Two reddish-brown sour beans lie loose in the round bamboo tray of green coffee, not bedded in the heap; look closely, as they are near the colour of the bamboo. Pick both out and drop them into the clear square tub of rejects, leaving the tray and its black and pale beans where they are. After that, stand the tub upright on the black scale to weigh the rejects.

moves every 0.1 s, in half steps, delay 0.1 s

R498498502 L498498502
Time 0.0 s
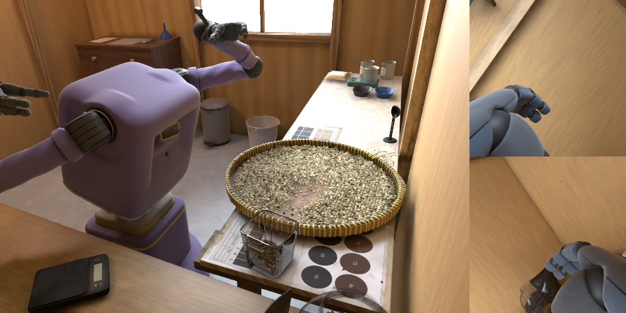C529 R380561434597523508509496401082t517489604i526592607m507592607e313626449 L485548529500515401401515503082t517511604i526408607m507408607e505594612

Rt509506502i500503499m500503499
Rt536528499i500511497m500511497
Rt551554486i500527488m500527488
Rt541574469i500528486m500528486
Rt505577459i500523485m500523485
Rt485554468i500512490m500512490
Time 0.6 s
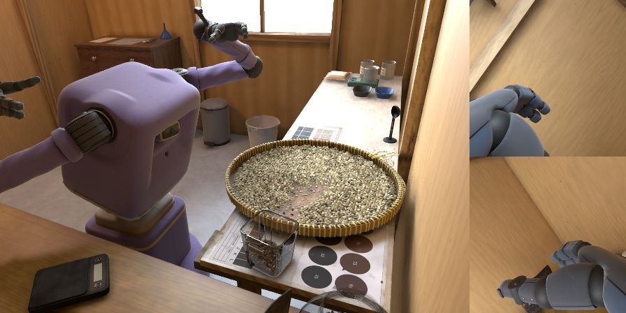C529 R380561434597523508509496401065t567534595i526614598m507614598e313626449 L485549529500515401401515503082t517511604i526408607m507408607e505594612

Rt483526486i500507493m500507493
Rt489507498i500503497m500498502
Rt495496508i500495505m500461520
Rt491489513i500488511m500413509
Rt484484514i500480515m500399479
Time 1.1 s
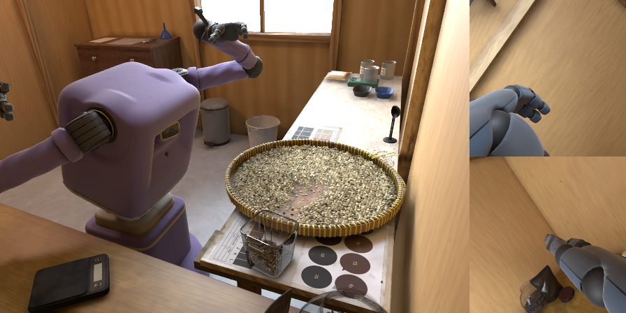C529 R380561434597523508509496401022t554585567i526623592m507623592e313626449 L485548529500515401401515503082t517511604i526408607m507408607e505594612

Rt481486510i500494505m500414468
Rt485490504i500513498m500436459
Rt492493504i500524499m500451455
Rt495500498m500458455
Rt495501498
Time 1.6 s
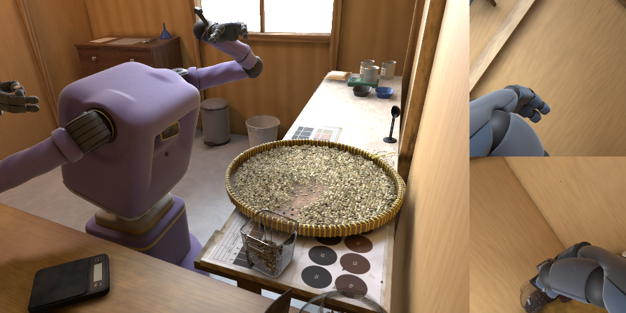C529 R380561434597523508509496401000t537565583i526559610m507559610e313626449 L485548529500515401401515503082t517511604i526408607m507408607e505594612

Rt495501498
Rt496501498i500539501
Rt497501497i500540501
Ri500541501
Rt497501497
Ri500544501m500469460
Rt497502497m500472459
Rt496502498m500470460
Rt497502497m500470457
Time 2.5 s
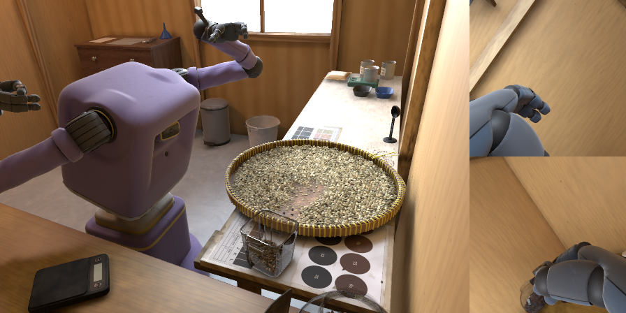C529 R380561434597523508509496401000t537560583i526550609m507550609e313626449 L485548529500515401401515503082t517511604i526408607m507408607e505594612

Rt497501498m500470460
Rm500470457
Rt498502497m500471458
Rt498503496m500472461
Rt497504495i500546501
Rt497502499m500471461
Rt498501498m500472459
Rt497502499m500470460
Rt498502497m500470457
Rt498502498m500470460
Rt498501498m500471457
Rt497502497m500471458
Rt497502498i500546501m500471460
Rt497500500m500472461
Ri500545501m500471457
Rt498501499i500544502m500471460
Rt498502498m500471461
Ri500543502m500471457
Ri500542503m500472458
Rt498502497m500471460
Rt498501499m500471457
Rt497503497i500543503m500473462
Rt498503499i500544503m500473461
Rt498501499
Rt499502497i500549501
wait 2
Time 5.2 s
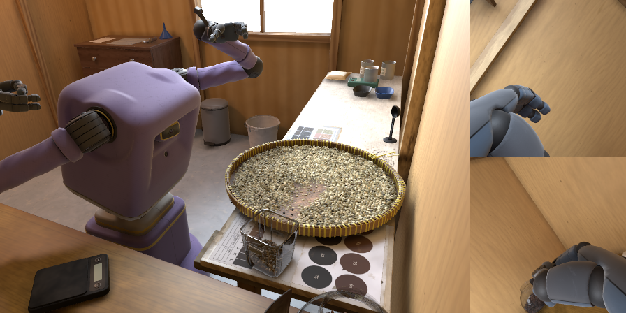C529 R380561434597523508509496401000t538559581i526549609m507549609e313626449 L485548529500515401401515503082t517511604i526408607m507408607e505594612

Rm500473461
Rt498502498m500471457
Rm500472458
Rt497502498i500543503m500471460
Rt498503499m500473461
Rt498502498m500471457
Rm500472461
Rt498499501
Rt498502498i500548501m500474462
Rt497502498
Rt498503498
Rt497502498m500472460
Rt499500500
Rt498502498m500473461
hold
Rt498503499m500474460
Rt499502498m500473458
Rt498499500i500547502
Rt498501498m500473462
Rt498502498m500474462
R498496504t498502498
R498494504t498501499m500474460
Rt498502498m500472460
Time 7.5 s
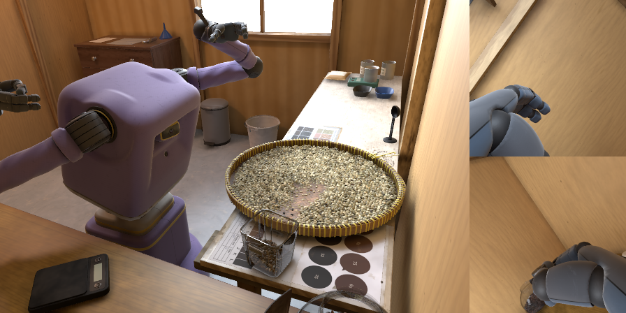C529 R379561434597523508509496401000t538559581i526549609m507548609e313625449 L485548529500515401401515503082t517511604i526408607m507408607e505594612

R498496504t499500501m500472461
Rt499502499m500472457
Rt498503497
R498498502t499501500m500475468
Rt503501501i500551500m500483480
Rt513505500i500560495m500521501
Rt521508496i500571485m500565489
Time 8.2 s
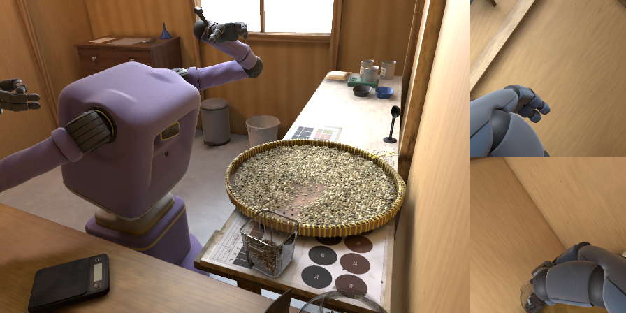C529 R379561434597523508509496401000t539559582i526553610m507552610e313625449 L485548529500515401401515503082t517511604i526408607m507408607e505594612

Rt524508493i500571475m500572474
Rt514508493i500546475m500549472
Rt507506494
Ri500509490m500509489
Rt501503498i500505494
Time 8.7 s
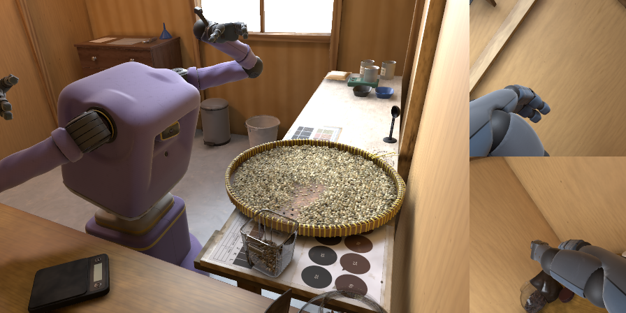C529 R379561434597523508509496401043t564569575i526628587m507628587e313625449 L485548529500515401401515503082t517511604i526408607m507408607e505594612

hold
Lt502499500i500499500m500499500
Rt500501500 Lt518492502i500491498m500491498
Rt499502500 Lt540463497i500477491m500477491
Rt498502500 Lt547435481i500469484m500469484
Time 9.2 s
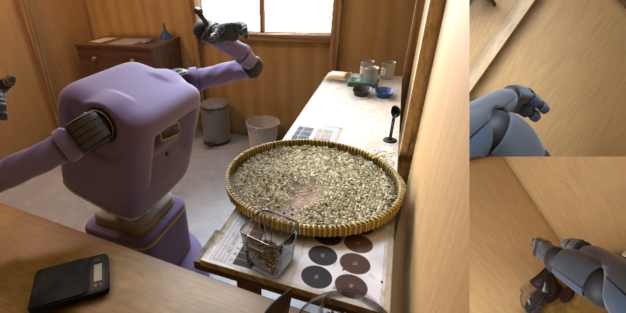C529 R379561434597523508509496401045t565572574i526632581m507632581e313625449 L485548529500515401401515503082t526507605i526404606m507404606e505594612

Rt498502500 Lt530426469i500468477m500468477
Lt509444471
Rt499501500
Lt497489493
Lt497495498
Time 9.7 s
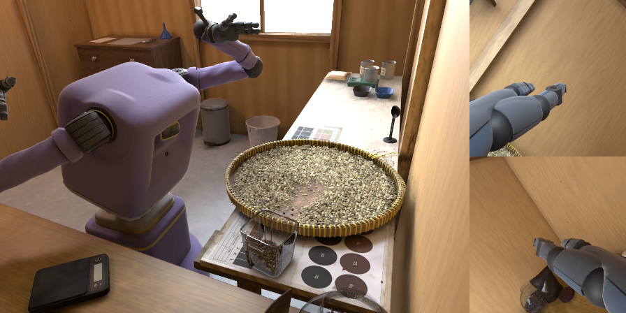C529 R379561434597523508509496401042t563574574i526632581m507632581e313625449 L485548529500515401401515503045t564429576i526368582m507368582e505594612

Lt498498499
R500498502 Lt498498499
R502496498496496502500
R507494495493494505500
R511492491491492509500
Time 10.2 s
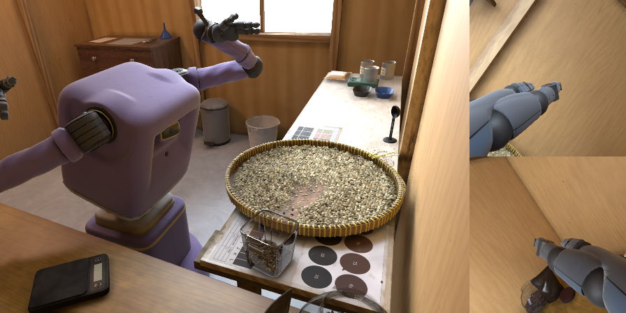C529 R380561433597524509511494401042t563574574i526632581m507632581e313625448 L485548529500515401401515503042t562426574i526368582m507368582e505594612

R517492490489488511500
R521492486485484513500e519484464
R526490482483482514500e524484456
R534490479480480516500e528476454
R540490478476478518500e533472453
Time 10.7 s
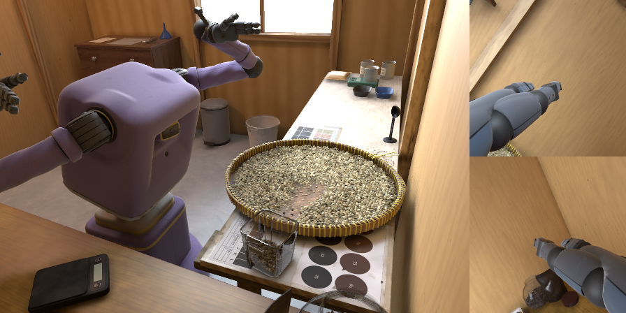C529 R386559429591538518526484405042t563574574i526632581m507632581e317621440 L485548529500515401401515503042t562426574i526368582m507368582e505594612

R546492476474476520500e537472451
R555492475470472521500e543464450
R563496476468470523500e549466448
R571498474468468525500e557462447
R578500477465466527500e563456450
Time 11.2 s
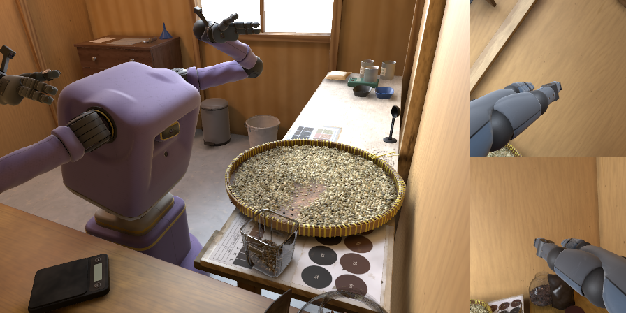C529 R402559422574562526554468422042t563574574i526632581m507632581e328612427 L485548529500515401401515503042t562426574i526368582m507368582e505594612

R584506480461464527500e569456452
R590510482459464526500e572460459
R594512487459462526500
R597518491457460526500
R601524495457458526500
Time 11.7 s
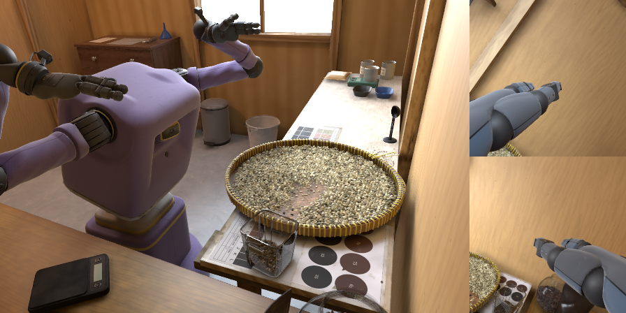C529 R426563416545587520585465461042t563574574i526632581m507632581e348600414 L485549529500515401401515503042t562426574i526368582m507368582e505594612

R602528502457458526500e588458482
R600530505455456526500e585456490
R593530511455456526500e589462494
R593536513457456526500e590464500
R589538516460454524500e588466506
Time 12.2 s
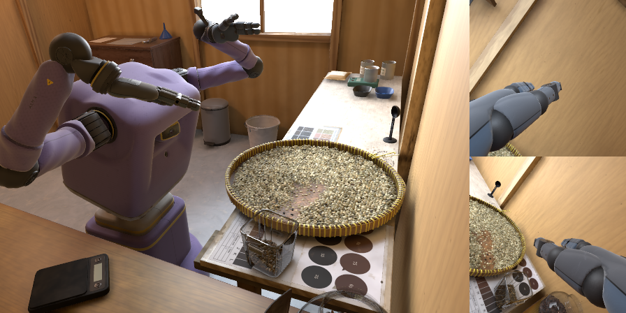C529 R454573416516598493598485512042t563574574i526632581m507632581e372589410 L485549529500515401401515503042t562426574i526368582m507368582e505594612

R581536518460456522500e583468512
R577538519462458523500e581474516
R570536521464458521500e579476519
R564534522466460521500e574480523
R556530521468462519500e568484524
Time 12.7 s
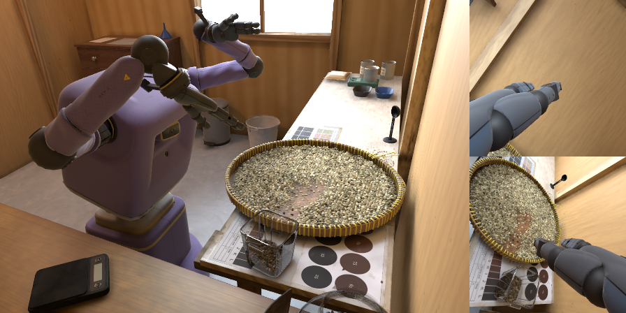C529 R476584420504592462584518551042t563574574i526632581m507632581e394581413 L485549529500515401401515503042t562426574i526368582m507368582e505594612

R550528519470466517500e560484526
R543524518474468516500e554486525
R537520517479472514500e550488525
R531516517481476512500
R525514512483480510500
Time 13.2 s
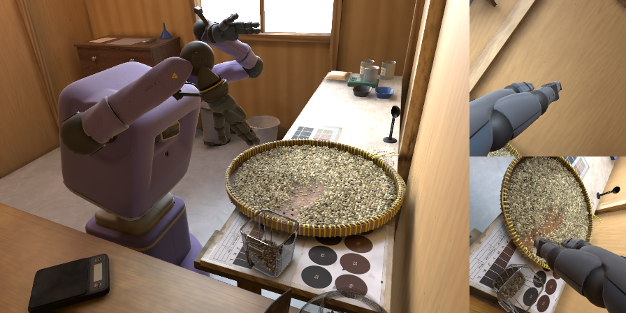C529 R489591424504580441560545566042t563574574i526632581m507632581e409576420 L485548529500515401401515503042t562426574i526368582m507368582e505594612

R517510510487484509500
R511506509491488507500
R505502507494494503500
R502500502
hold
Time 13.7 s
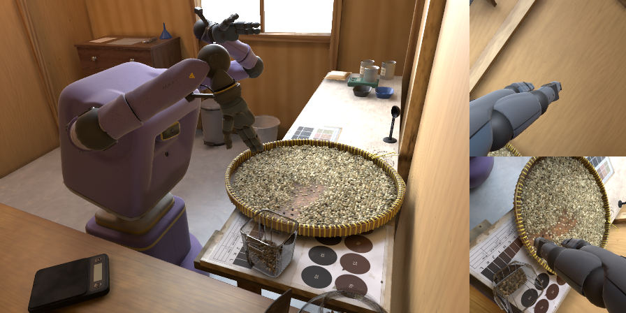C529 R493594426506575434550555567042t563574574i526632581m507632581e415576423 L485549529500515401401515503042t562426574i526368582m507368582e505594612

hold
hold
R500504502e510514501 L500502502e505518490
R502518502e523544494 L502516500e513540471
R502536498500498502500e533574489 L504534496e518558457
R502548498e533586487 L504546496e520566454
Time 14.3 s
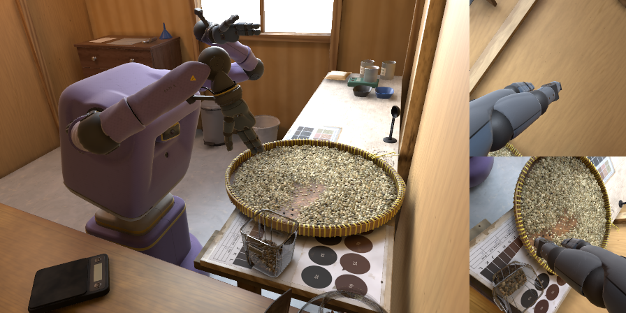C529 R493596426507575434550555567042t563574574i526632581m507632581e417580422 L486550530500515401401515503042t562426574i526368582m507368582e506598609

R500548500e529584487 L500548500500500502500e520564456
R498542502e527576488 L496544502e520558460
R496536502e525566490 L496536502e517548465
R496534502e525562492 L496534502e517544469
R498532502e525558492 L496532502e517542469
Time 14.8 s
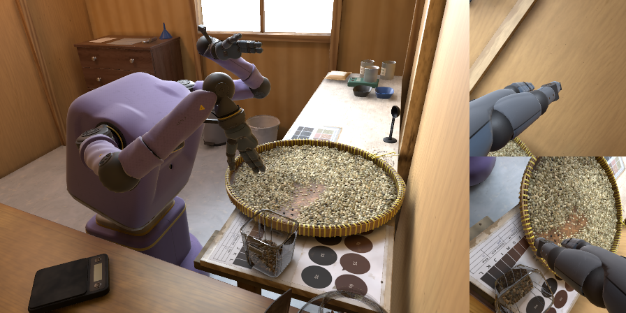C529 R494610426506575434549555568042t563574574i526632581m507632581e424602418 L487564529499515401401514503042t562426574i526368582m507368582e512613597

R498534504e527562492 L496534502e515544465
R496530504e527560494 L494532503500500498500e513540463
R494520503e521546494 L491524505e512532461
R494506503498502498500e513526495 L489508505498500498500e508520463
R494496503 Le502512476
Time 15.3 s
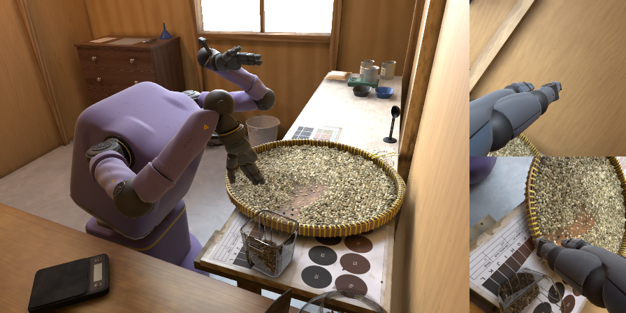C529 R494619426506575434549555568042t563574574i526632581m507632581e430617416 L486573529499515401401514503042t562426574i526368582m507368582e515621587

hold
hold
hold
hold
hold
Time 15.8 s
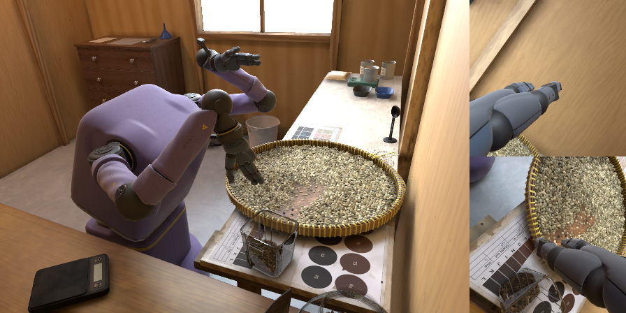C529 R493618426507575434550555567042t563574574i526632581m507632581e430618415 L485573529499515401401515503042t562426574i526368582m507368582e516622584

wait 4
Li500501501m500501501
L504504500505504494500e508518527
L510510497511510489500i500500499m500500499e511524553
L518516496516514483500i500502503m500502503e510530565
L521520494520518480500i500501502m500501502e508536565
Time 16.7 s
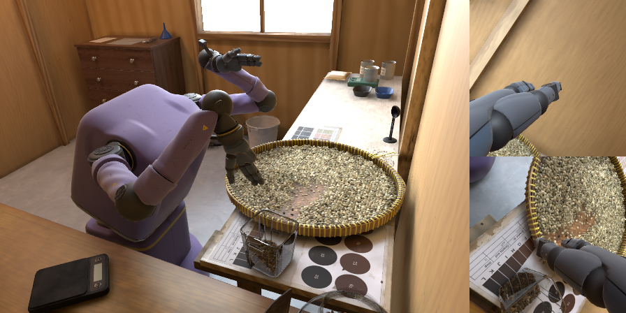C529 R493619426507575434550555567042t563574574i526632581m507632581e430618415 L487575529497519402402519507041t562426574i526369583m507369583e517623589

L523522492522520478500i500503504m500503504e503540551
L521520492520518478500t498498499i500504505m500504505e501540534
L521518492520518478500t497498499i500508508m500508508
L521518492520520478500t496497499i500510509m500510509
L523520492520518478500t496497499i500509508m500509508
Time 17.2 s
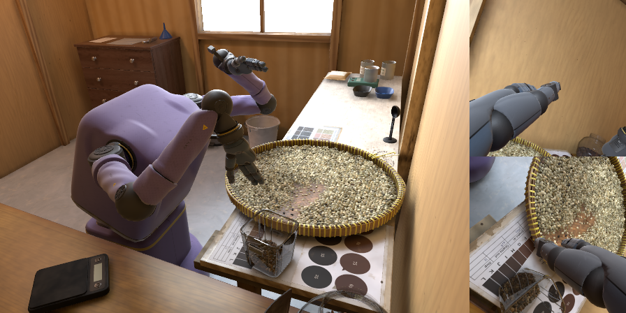C529 R493618426507575434550555567042t563574574i526632581m507632581e430618415 L493581526486539409411535529035t561425573i526373588m507373588e518631601

L523520490522518478500t503502501i500498498m500498498
L521520490522518478500
L521522488520518478500i500496497m500496497
L521522488520518478500i500499499m500499499
L521522488522520478500i500501501m500501501
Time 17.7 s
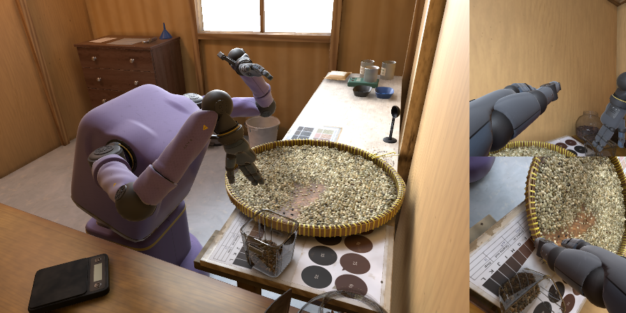C529 R493619426507575434550555567042t563574574i526632581m507632581e430618415 L499588524482560422427544552034t562425574i526376591m507376591e517635604

L521522486522520478500t499500500i500503503m500503503
L522522484520518478500t499499499i500505504m500505504
L522524484520518478500t498498499i500508506m500508506
L522526484520518478500t496497499i500506504m500506504
L522528482520518478500t501501500i500498499m500498499
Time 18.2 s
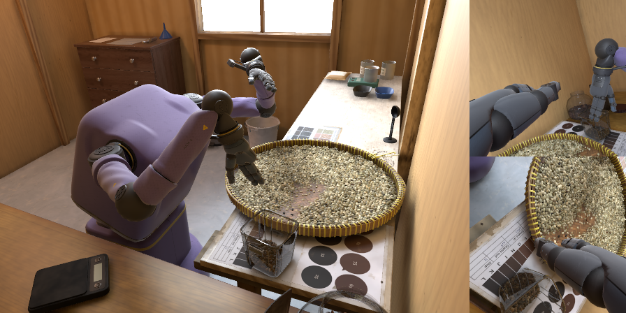C529 R493619426507575434550555567042t563574574i526632581m507632581e430618415 L506596520484578440448545573028t561425573i526381595m507381595e517635603

L524528480522518478500i500497498m500497498
L522528480522518478500
L522530478520518478500
L524532476520518478500i500502502m500502502
L524534476520518478500t498498500i500505504m500505504
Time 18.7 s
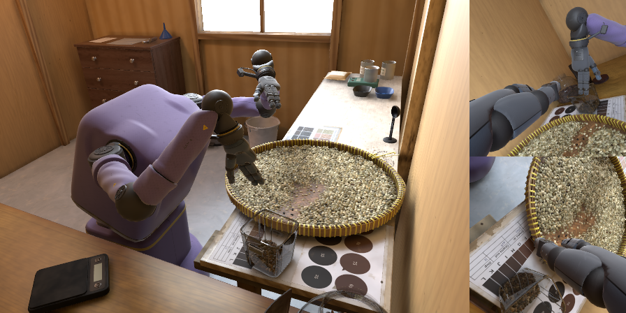C529 R493619426507575434550555567042t563574574i526632581m507632581e430618415 L513605514493591460471537588030t562426573i526380595m507380595e518633598

L523534474520520476500t496497499i500507505m500507505
R502498502500500502500 L523534470522520476500t495496499
R516504505495498508500e513488511 L525536468522518478500t502501500i500499499m500499499
R533510509493498511500e522476520 L525538470520518478500i500498499m500498499
R541510510491500515500e535470531 L525538472520518478500
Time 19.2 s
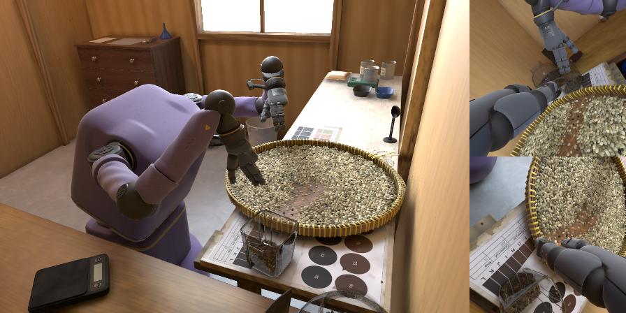C529 R495619426505574433548557567042t563574574i526632581m507632581e431617416 L521615506507598479495521598021t559423573i526386600m507386600e517630590

R543512510490500517500e543474538 L523538470520518478500i500501500m500501500
R543512510491498515500e540474540 L523540466520518478500
R543516510489498515500e542472544 L526546462522518478500i500500499m500500499
R539520510491500515500e536480544 L522552456522518480500i500501501m500501501
R535526509493500513500e536488542 L521560452522516484500
